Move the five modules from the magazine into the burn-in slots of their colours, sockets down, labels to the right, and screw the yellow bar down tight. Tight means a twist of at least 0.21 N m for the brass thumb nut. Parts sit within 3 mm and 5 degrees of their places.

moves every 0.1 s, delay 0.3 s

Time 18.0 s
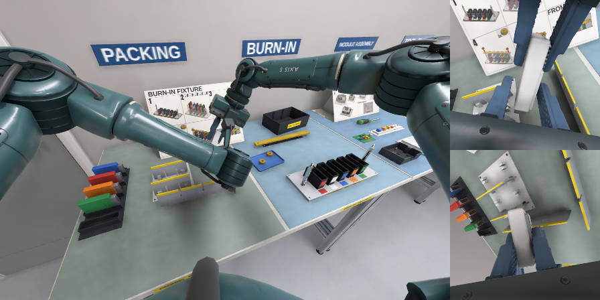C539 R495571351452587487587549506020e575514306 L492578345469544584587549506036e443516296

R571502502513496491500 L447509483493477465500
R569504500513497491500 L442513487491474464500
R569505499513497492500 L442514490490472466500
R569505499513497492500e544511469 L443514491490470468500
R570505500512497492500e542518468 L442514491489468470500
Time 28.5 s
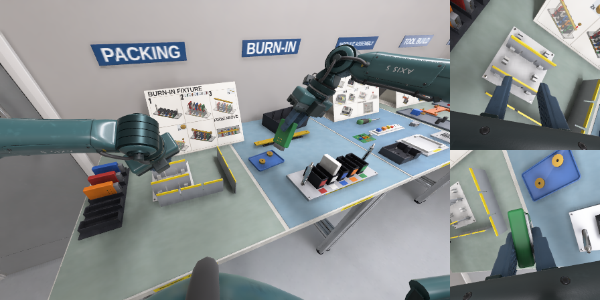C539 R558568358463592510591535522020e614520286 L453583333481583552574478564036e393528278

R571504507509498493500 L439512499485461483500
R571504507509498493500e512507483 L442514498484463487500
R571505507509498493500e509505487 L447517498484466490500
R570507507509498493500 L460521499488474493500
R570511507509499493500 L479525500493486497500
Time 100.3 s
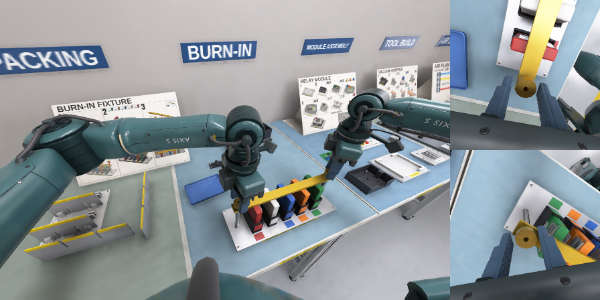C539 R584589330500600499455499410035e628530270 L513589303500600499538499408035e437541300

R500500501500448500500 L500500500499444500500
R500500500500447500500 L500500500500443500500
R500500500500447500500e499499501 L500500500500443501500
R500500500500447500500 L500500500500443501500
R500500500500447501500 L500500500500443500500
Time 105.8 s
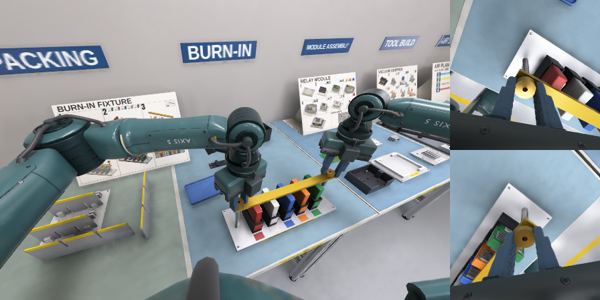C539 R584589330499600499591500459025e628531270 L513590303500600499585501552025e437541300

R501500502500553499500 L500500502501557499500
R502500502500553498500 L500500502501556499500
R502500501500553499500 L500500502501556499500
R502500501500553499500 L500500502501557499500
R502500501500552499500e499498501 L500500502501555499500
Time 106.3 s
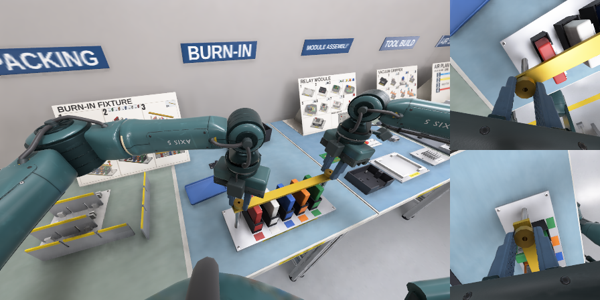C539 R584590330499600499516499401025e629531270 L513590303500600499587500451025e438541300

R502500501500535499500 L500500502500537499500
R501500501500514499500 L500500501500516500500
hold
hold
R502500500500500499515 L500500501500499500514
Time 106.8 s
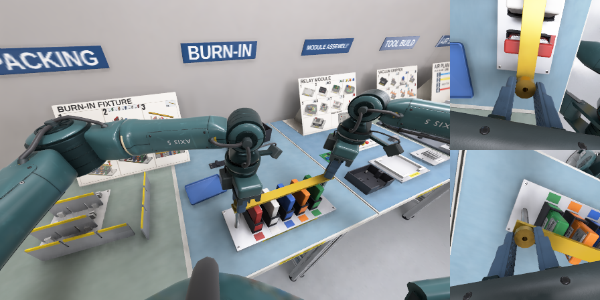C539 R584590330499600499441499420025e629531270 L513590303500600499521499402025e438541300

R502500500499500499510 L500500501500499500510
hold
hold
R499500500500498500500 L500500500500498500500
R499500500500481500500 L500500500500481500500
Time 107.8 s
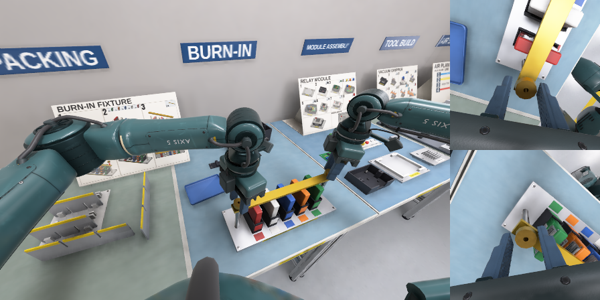C539 R584590330500600499476499403035e628531271 L513590303500600499557499418035e437541300

R500500500500443501500 L500500500500443500500
R500500499500443501500e501499498 L500500500499443500500
R501500500500443500500 L501500500499443500500
R500500500500443500500 L500500500500443500500
R500500500500444500500 L500500500500443501500
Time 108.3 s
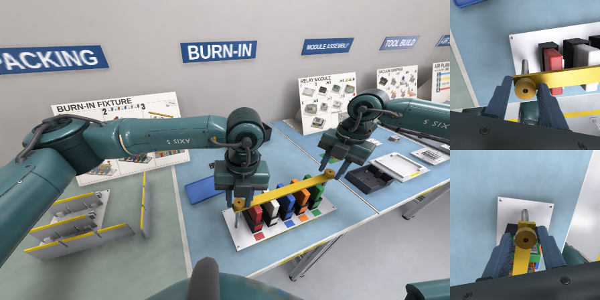C539 R584590330500600499572499431035e628531271 L513590303500600500600500508035e437540300

R500500500500443501500 L500500500500442501500
R500500500500443501500e499498501 L500500500500443500500
R500500500500443500500 L500500500500444500500
R500499500500443500500 L500500500500443500500
R500500500500443501500 L500500500499443500500
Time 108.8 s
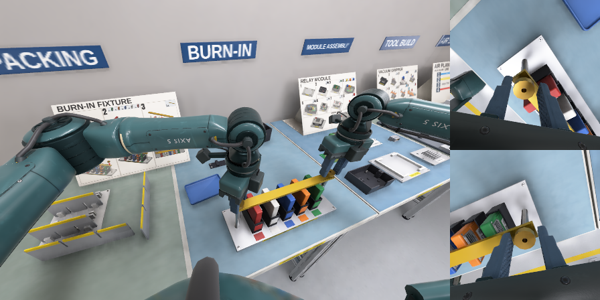C539 R584590330500600499596500529035e629532270 L513590303499600500541501591035e438540300

R501501500500443501500 L500500500499444500500e500503501
R500500500500443500500 L500500500500443501500
R500500500500443500500e499498501 L500500500500442501500
R500500500500443500500 L500500500500442500500
R500500500500443500500 L500500500500443500500
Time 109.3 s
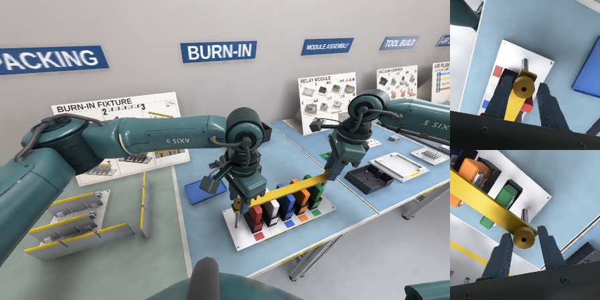C539 R584590330500600499532501595035e629532270 L513590303500600499451501587035e437540300

R500500500499443500500 L500500500500443501500
R500500500499442501500 L500500500499443501500
R500500500500442501500e499498501 L500500500499443500500
R500500500500443500500 L500500500500443500500
R499500500500445500500 L500500500500444501500
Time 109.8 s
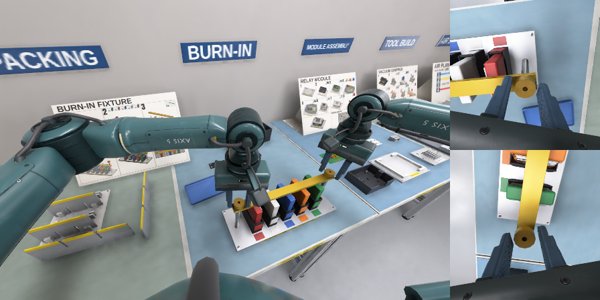C539 R584590330500600499426501567035e629533270 L513590303500600500401500488035e437540300

R500501500500462500500 L500500500500462501500
R500500500500485500500 L500500500500485500500
R500499500500497500500
hold
R500500500500500500475 L500500500500500500475
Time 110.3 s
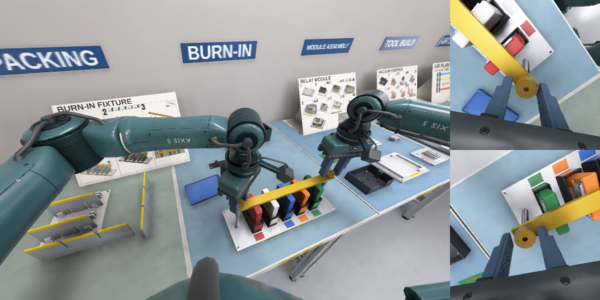C539 R584590330500600499401500487035e629533270 L513590303499600500444499417035e437539300

hold
hold
hold
R500500500500502500500 L500500501500502500500
R500500500500519500500 L500500501500519500500
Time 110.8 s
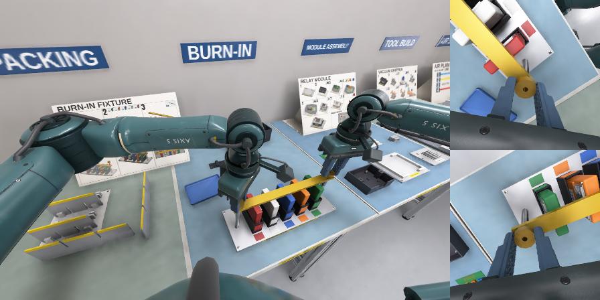C539 R584590330500600499401500486026e629533271 L513590303500600500445499416027e437539300

R500500500500541500500 L500500501500541499500
R500500500500554500500e500496499 L500500501500554499500
R500500500500557500500 L500500501500558499500
R500500500500557499500 L500500501501557499500
R500500500500557499500 L500500500501557499500
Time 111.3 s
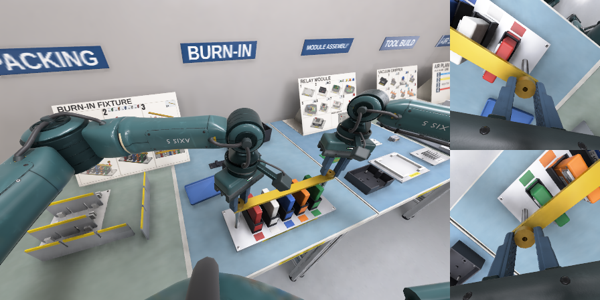C539 R584590330500600499401500515025e629533271 L513590303500600499423499436025e437540300

R500500500500558499500 L500500500501558499500
R500500501500557499500 L500500500500557499500
R500500501500558499500e499497501 L500500500500557499500
R500500501500557499500 L499500501500557499500
R500500501500557499500 L499500501500558499500
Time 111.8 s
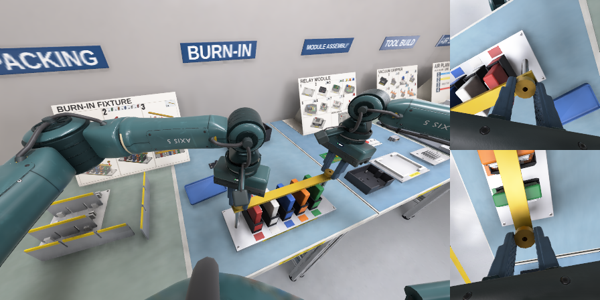C539 R584590330500600499475501597025e629532270 L513590303499600499411500546025e437540300

R500500501500557499500 L499500501500557499500
R500500501500558499500e499497501 L499500501500557499500
R500500502500558499500 L499500501500557499500
R500500502500557499500 L499500501500557499500
R500500502501557499500 L499500501500557499500
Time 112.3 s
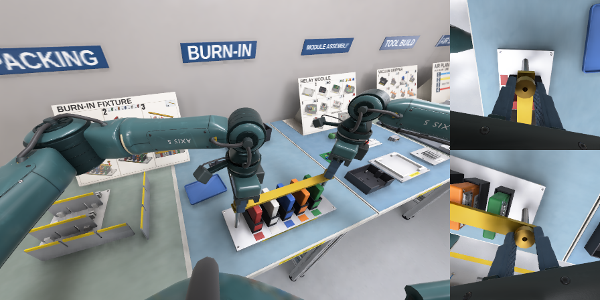C539 R584590330500600499572501570025e629532270 L513590303499600500495500600025e438540300

R500500502501557499500e499498501 L499500501500557499500
R500500502500557499500 L499500502501557499500
R501500502500558499500 L499500502501557499500
R501500502500558498500 L499500502501557499500
R501500502500557498500e499496501 L500500502501557499500
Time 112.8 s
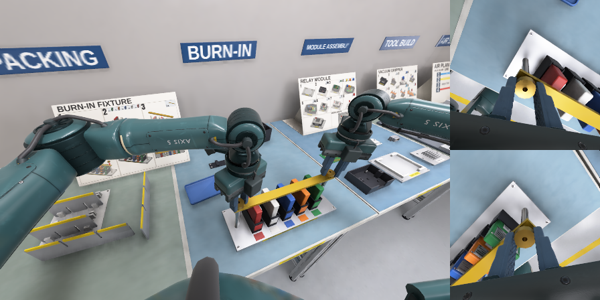C539 R584590330499600499596500472025e629531270 L513590303500600499585501553025e437541300

R501500502500557498500 L500500502501557499500
R501500502500558499500 L500500502501557499500
R501500501500558499500 L500500502501558499500
R501500501500558499500e499497501 L500500502501558499500
R501500501500555499500 L500500502500555499500
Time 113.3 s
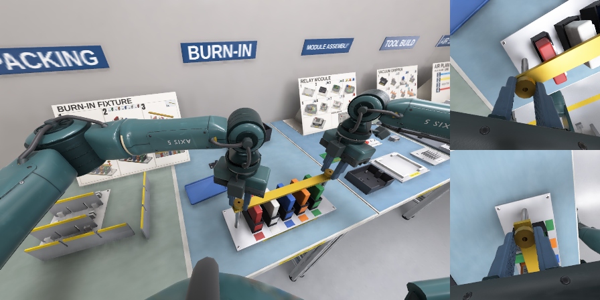C539 R584590330500600499523499403025e629531270 L513590303499600499588500453025e438541300

R501500501500538499500 L500500502500538499500
R501500501500516499500 L500500501500516499500
hold
hold
R501500501500500499514 L500500501500499500514
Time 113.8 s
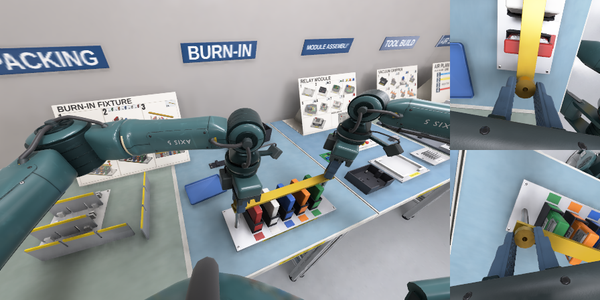C539 R584590330500600499442499418025e629531270 L513590303499600499522499403025e438541300

R501500501500500499510 L500500501500499500510
hold
R500500500500499500500
R500500499500498500500 L500500500500499500500
R500500500500481500500 L501500500500481500500
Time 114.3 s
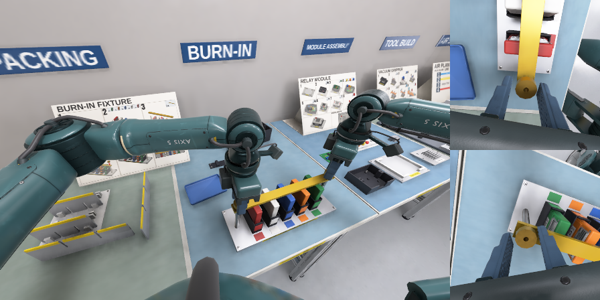C539 R584590330500600499439499421035e628530270 L513590303499600499520499402035e437541300

R500500500500458500500 L501500500500459500500
R500500500499446500500e500499500 L500500500500446500500
R500500500499443500500 L499500500500443500500
R500500500500443501500 L500500500500443500500
R500500500500443501500 L500500500499443501500
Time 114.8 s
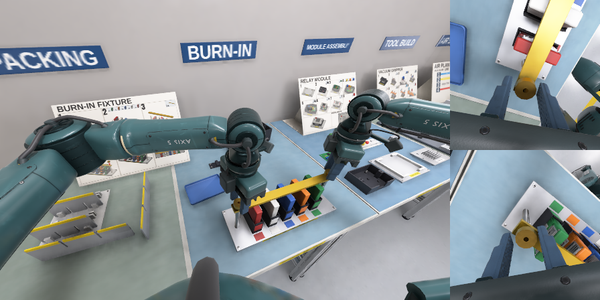C539 R584590330500600499475499403035e628531270 L513590303500600499556500417035e438541300

R500500500500443500500e500499500 L500500500499443501500
R500500500500443500500 L500500500500443500500
R500500500500443501500 L500500500500443500500
R500501500500443501500 L500500500500443500500
R500500500500443500500e500499500 L500500500500443501500
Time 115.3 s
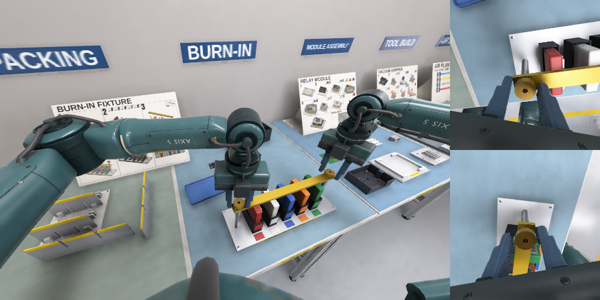C539 R584590330500600499572499431035e628531270 L513590303499600499600501508035e437541300

R500500500500443500500 L500500500500443500500
R500500500500443500500 L500500500500443500500
R500500500500443500500 L500500500499443500500
R500500500500443501500e500498499 L500500500499443500500
R500500500499443501500 L500500500500442501500
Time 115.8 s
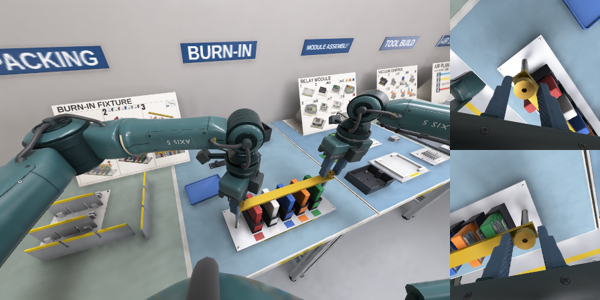C539 R584590330500600499598500518035e628532271 L513591303500600500551500586035e437540300

R500499500500443500500 L500500500500443501500
R500500500500443500500 L500500500500443500500
R500500500500443500500 L500500500500443500500e500503501
R500500500500443501500 L500500500499443500500
R500500500499443501500 L500500500499443500500
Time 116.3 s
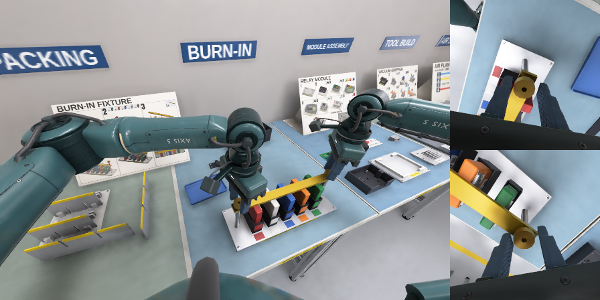C539 R584590330500600499522501598035e628532270 L513590303500600500441500581035e437540300

R501500500499443500500e500499500 L500500500500443501500
R500500500500443500500 L500500500500443501500
R499500500500443501500 L500500500500443501500
R500500500500443501500 L500500500500443500500
R500500500500444500500e499498501 L500500500500444500500
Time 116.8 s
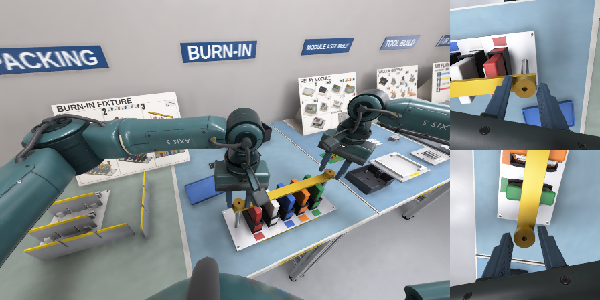C539 R585590330500600499426501567035e629532271 L513590303500600500401500489035e437540300

R500500500500462500500 L500500500499462500500
R500500500500484500500 L500500500499485500500
hold
hold
R500500500500501500475 L500500500500500500475
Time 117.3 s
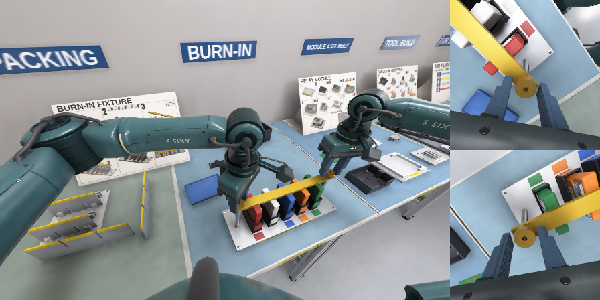C539 R584590330500600499401500487035e629532271 L513590303500600499444500417035e437540300

hold
hold
hold
R500500500500502500500 L500500501500502500500
R500500500500519500500 L500500501500519500500
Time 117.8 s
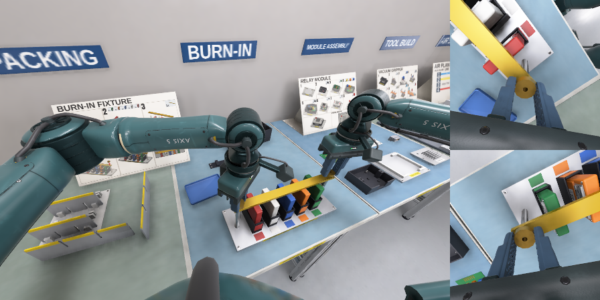C539 R584590330500600499401500486026e629532270 L513590303500600499445499417026e437540300

R500500500500541500500 L500500501501541500500
R500500500500554499500 L500500501501554499500
R500500500500557499500 L500500501501557499500
R500500500500557499500e500498500 L500500500501557499500
R500500500500557499500 L500500500501557499500
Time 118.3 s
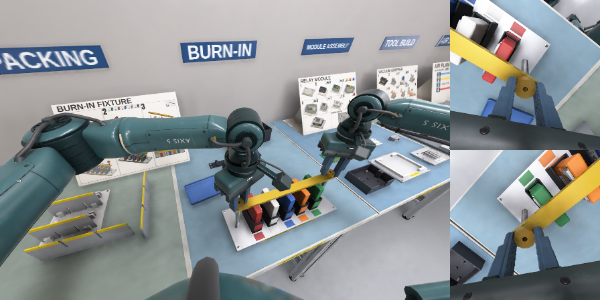C539 R584590330500600499403500526025e629532270 L513590303499600499417499444025e437540300

R500500500500558499500 L500500500500558499500
R500500500500557499500e499497501 L500500500500557499500
R500500501500557499500 L500500500500557499500
R499500501500557499500 L499500500500557499500
R499500501500558499500 L499500500500558499500
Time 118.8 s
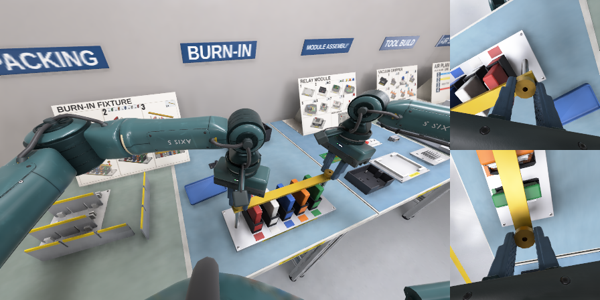C539 R584590330500600499476501597025e629533270 L513591303499600499411500545025e438540300

R500500501500557499500 L499500501500557499500
R500500501500557499500e499497501 L499500501500557499500
R500500502500557499500 L499500501500557499500
R500500502500557499500 L499500501500557499500
R500500502501557499500 L499500501500557499500
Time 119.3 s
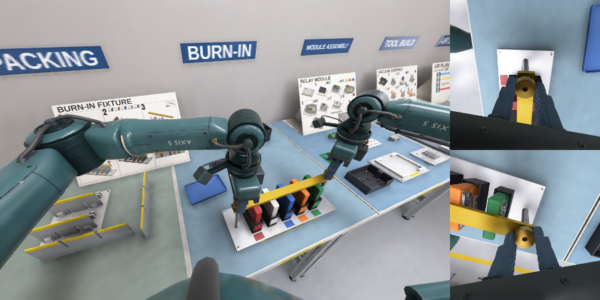C539 R584590330500600499572501569025e629533271 L513591303499600500496500600025e438541300

R500500502501558499500e500496499 L499500502500557500500
R500500502501558499500 L499500502500557500500
R501500502500557499500 L499500502501557499500
R501500502500557499500 L499500502501557499500
R501500502500558498500 L499500502501557499500
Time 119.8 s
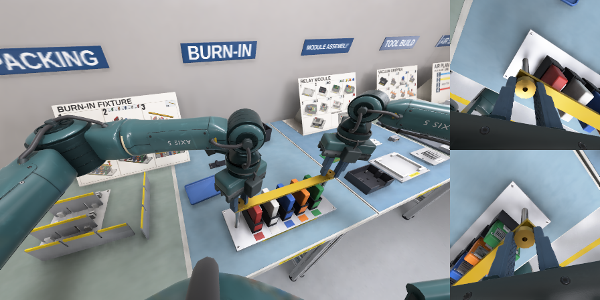C539 R584590330499600499596500471025e629531270 L513590303500600499585501553025e438541300

R501500502500558498500 L500500502500557499500
R501500502500557499500e499496501 L500500502500557499500
R501500501500557499500 L500500502501557499500
R501500501500557499500 L500500502501557499500
R501500501500556499500 L500500502500555499500
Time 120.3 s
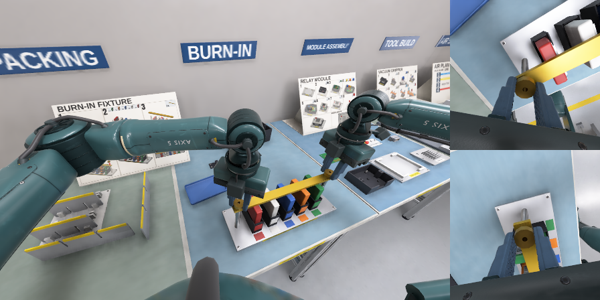C539 R584590330500600499521499402025e629532270 L513591303499600499588500452025e438541300

R501500501500539499500 L500500502500538499500
L501500502500515499500
hold
hold
L500500500500500500500
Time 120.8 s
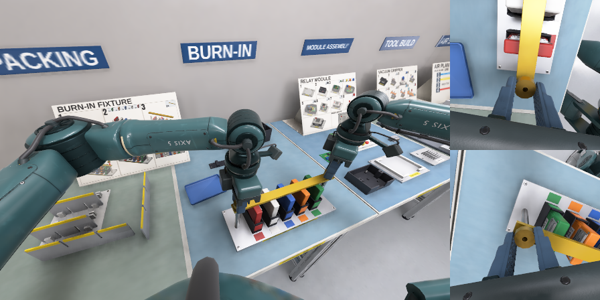C539 R584590330500600499441499419025e629531270 L513591303499600499522499403025e438541300

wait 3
R501500501500500500514 L500500500500500500514
R501500501500500500510 L500500500500500500510
R501500500
hold
R500500500500495499500 L500500500500495500500
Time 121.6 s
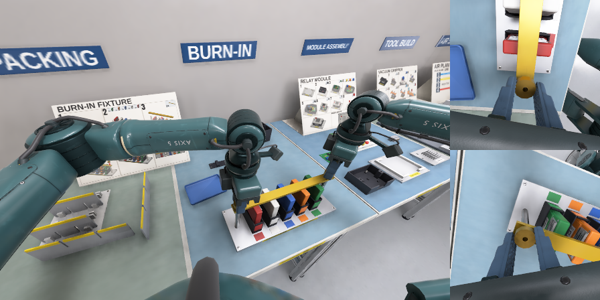C539 R584590330500600499439499421031e629531270 L513591303499600499519499402029e438541300

R500500500500474500500 L501500501500478500500
R500500500499453500500 L501500501500461500500
R500500500499444500500 L500500501500453500500
R500500500500443500500 L500500500500452500500
R500500500500442501500e501499498 L500500500500451500500
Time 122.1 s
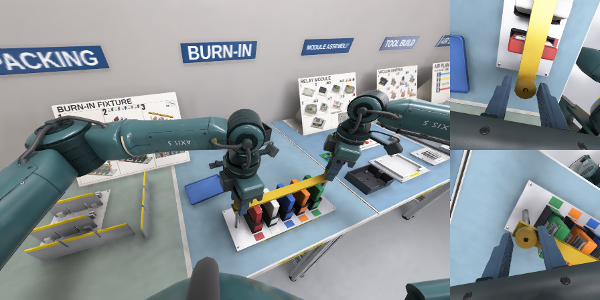C539 R585590330500600499461499408035e629531270 L513591303499600499540500408035e438541300

R500500500500442501500 L500500500500452500500
R500500500500442500500 L500500500500452500500
R500500500500443500500 L500500500500452500500
R500500500500442501500e500500500 L500500500499452500500
R500500500500442501500 L500500500499452500500
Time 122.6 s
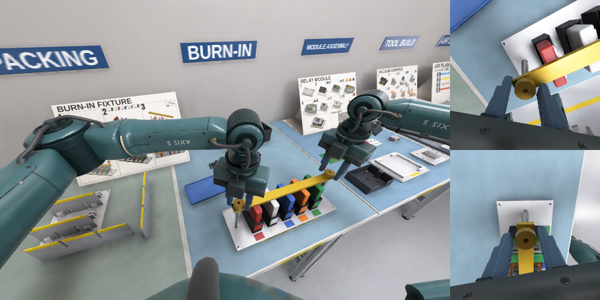C539 R584590330500600499553499415035e628532270 L513591303500600500594500466035e437541300

R500500500500442500500 L500500500500452501500
R500500500500442500500 L500500500500452501500
R500500500500443500500e499498501 L500500500500452500500
R500500500500442501500 L500500500500452500500
R499499500500442501500 L499500500500452500500
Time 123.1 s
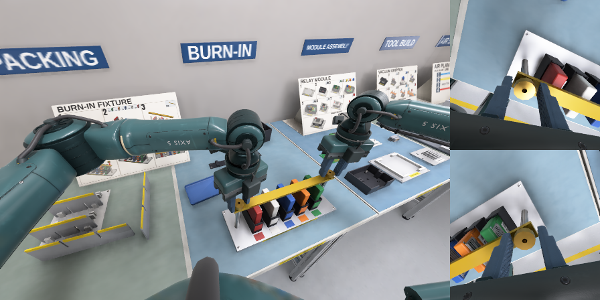C539 R585590330500600499599500517035e629533270 L513591303499600500581501558035e437541300

R500500499500443500500 L500500500500452500500e501502500
R500500500500442500500 L500500500499452500500
R500500500499442500500e500498500 L500500500499452500500
R500500500499443500500 L500500500500452501500
R500500500500443501500 L500500500500453501500
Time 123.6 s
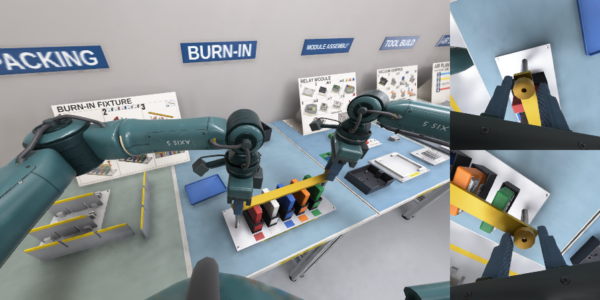C539 R584590330500600499533501595035e629533270 L513591303500600500505500600035e437541300

R500501500500442501500 L500500500500453500500
R500500500500447501500 L500500500500456500500
R500500500500468500500 L500500500500473500500
hold
hold
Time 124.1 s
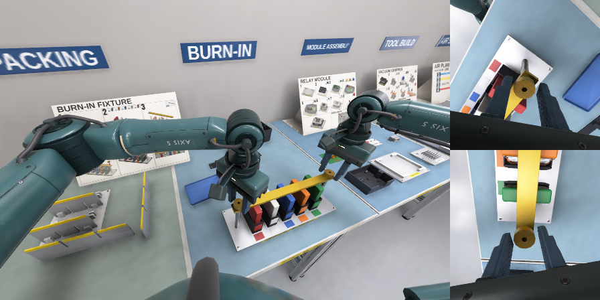C539 R584590330500600499433501574035e629533270 L513591303500600500426500567035e437541300

R500500500500500500475 L500500500500500500475
hold
hold
hold
hold
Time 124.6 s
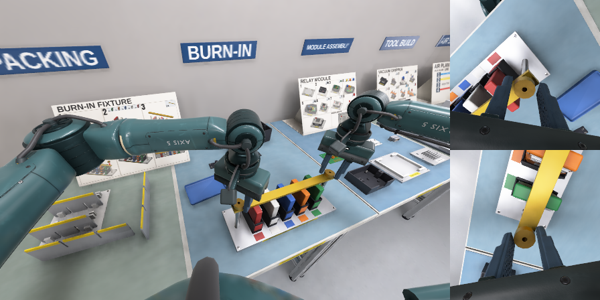C539 R584590330500600499421501561026e629534270 L513591303500600500416500555030e437541300

R500500500500514500500e499497501 L499500500500512500500
R500500500500535500500 L499500500500530500500
R500500500500548500500 L499500500500542500500
R500500500500551499500 L499500500500546500500
R500500501500552499500e499497501 L499500500500547500500
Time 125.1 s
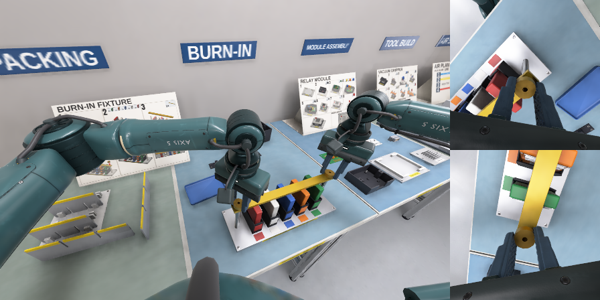C539 R584591330500600499431501572025e629533270 L513591303500600500424500565025e437541300

R500500501500552499500 L499500500500546500500
R500500501500553499500 L499500501500546499500
R500500501500553499500 L499500501500547499500
R500500501500552499500 L499500501501547499500
R500500501500552499500e499497501 L499500501501546500500
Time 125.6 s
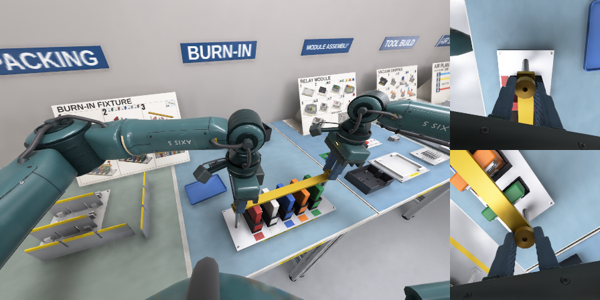C539 R584590330500600499519501598025e629533270 L513591303499600499498501600025e438541300

R500500502500552499500 L499500501501546500500
R500500502500553499500 L499500501500547500500
R500500502501552499500 L499500501500546499500
R500500502501553499500e499497501 L499500501500546499500
R500500502501549499500 L499500501501545499500
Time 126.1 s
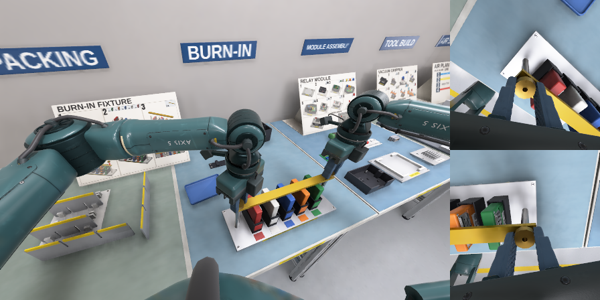C539 R584590330500600498587501549025e629532271 L513591303500600499568501573025e438541300

R501500502500544499500 L499500502501543499500
R501500502500538499500 L499500502500538500500
R501500502500533499500 L500500502500532500500
R501500502500527499500 L500500502501526500500
R501500502500521499500 L500500502501521499500
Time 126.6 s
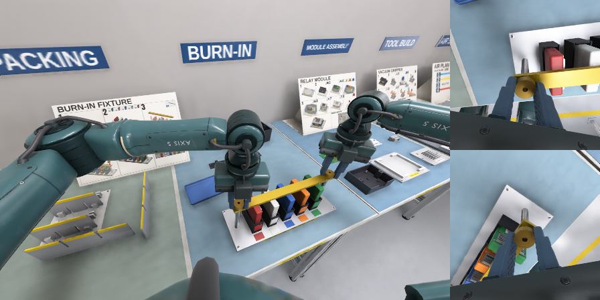C539 R584591330499600499589500455025e629532270 L513591303500600499600500493025e437541300

R501500502500516499500 L500500502500517499500
R501500502500513499500 L500500501500513500500
R501500502500509499500 L500500501500509500500
hold
hold
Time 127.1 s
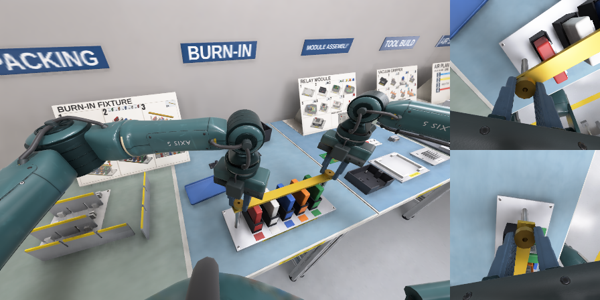C539 R584591330499600498565499424025e629533271 L513591303500600499589500455025e437541300

L500500501500503500500
L500500501501511500500
L500500501501518500500
L500500501500514500500
hold
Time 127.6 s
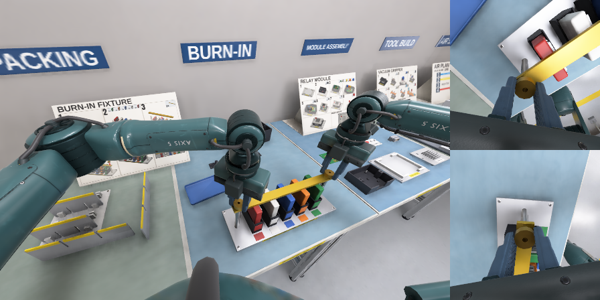C539 R584591330500600498561499421025e629533271 L513591303499600499587500450025e438541300

hold
R500500500500500500500
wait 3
R500500501500500500520 L500500501500501499520
hold
L500500500500501500500
